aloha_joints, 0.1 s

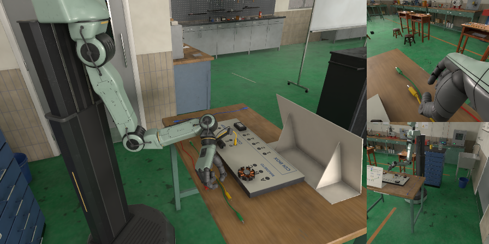R joints -24 7 101 -50 -105 126, 570 11 35, 53 -15 -84, -27 -96 0, 11, tips 22 35 129, 23 78 130, 8 52 89, -14 48 80. Torso joints 680. Base. Camera 759 -650 700, -40 78 -48, 90 43 -5
[-0.412, 0.120, 1.769, -0.878, -1.825, 2.195, 0.10, 0.022, 0.035, 0.129, 0.023, 0.078, 0.130, 0.008, 0.052, 0.089, -0.014, 0.048, 0.080, 0.680, 0.000, 0.000, 0.000]

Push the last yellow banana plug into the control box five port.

[-0.408, 0.123, 1.763, -0.875, -1.820, 2.193, 0.10, 0.022, 0.035, 0.129, 0.023, 0.078, 0.130, 0.008, 0.052, 0.089, -0.014, 0.048, 0.079, 0.680, 0.000, 0.000, 0.000]
